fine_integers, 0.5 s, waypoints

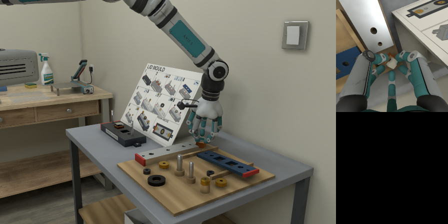R 603 -385 50, 9 18 -98, 98 -20 5, 37, tips 0 -27 146, 25 -8 146, 15 21 146, -16 21 146, -25 -8 146. Base. Camera -347 -787 413, 84 48 -26, 50 -87 1
60262,-38527,5011,-23520,-19346,-2786,3708,0,-2707,14612,2550,-827,14602,1547,2120,14607,-1554,2123,14589,-2495,-797,14617,0,0,0

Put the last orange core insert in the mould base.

60339,-38282,4058,-23750,-19416,-2365,3867,0,-2755,14621,2590,-855,14625,1569,2140,14628,-1623,2276,14646,-2636,-894,14667,0,4,1
